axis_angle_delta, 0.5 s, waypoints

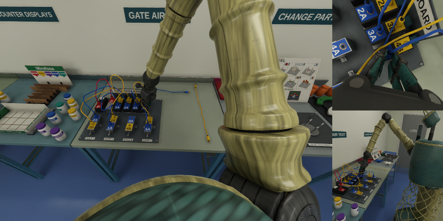R 722 -244 83, 30 9 -95, 30 -95 0, 15. Base. Head -30 46. Camera 118 -40 671, 60 -35 -72, -50 -87 0

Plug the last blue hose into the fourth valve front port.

position: 0.0 -0.1 -1.4; rotation: -0.25 0.95 0.18 0.4; gripper: 0.0
base: 0.0 0.0 0.0
head: 0.2 0.0
